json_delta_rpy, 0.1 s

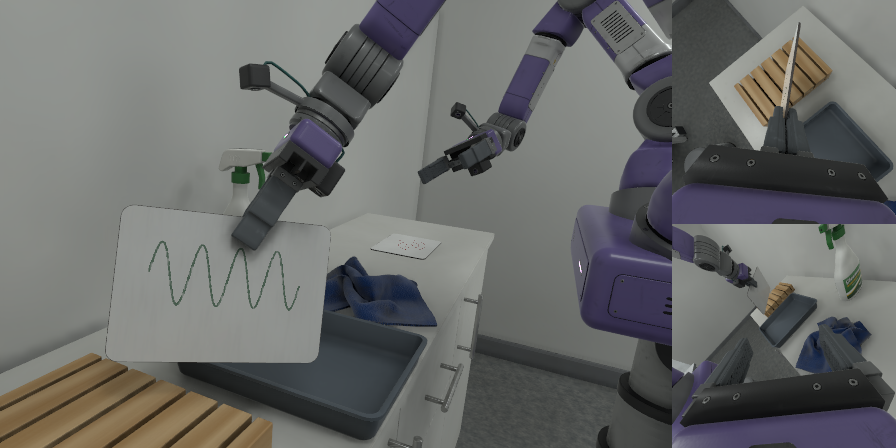R 387 -111 257, 35 88 -33, 79 -47 -41, 94. L 481 384 214, 28 53 -80, 66 -71 -24, 7. Camera 214 767 338, 39 -89 -23, -91 -42 7

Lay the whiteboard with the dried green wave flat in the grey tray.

{"left": {"position": {"x": -1.8, "y": -7.8, "z": -1.4}, "rotation": {"roll": 1.1, "pitch": 1.3, "yaw": -3.8}, "grip": 0.00}}
